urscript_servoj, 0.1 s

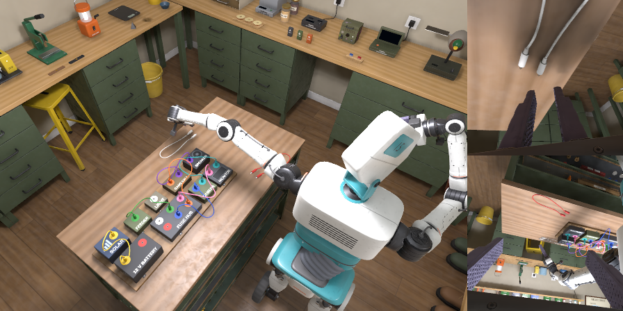R joints 85 20 -33 95 111 -96 -17, 382 20 381, -15 78 -61, -98 -19 0, 128. L joints 143 76 98 29 66 68 97, 202 901 78, 53 23 -82, -41 91 0, 28. Torso joints 359. Base. Camera -679 -2 1325, 52 36 -77, 58 -82 1
servoj([1.4822, 0.3447, -0.5795, 1.6500, 1.9415, -1.6834, -0.2896]) # right
rq_move(0) # right
servoj([2.4985, 1.3304, 1.7183, 0.4985, 1.1458, 1.1896, 1.6933]) # left
rq_move(199) # left
set_torso([0.359])
set_base([0.000, 0.000, 0.0000])

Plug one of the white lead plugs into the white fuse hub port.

servoj([2.6053, 1.3753, 1.7142, 0.6188, 1.2625, 1.1003, 1.4740]) # left
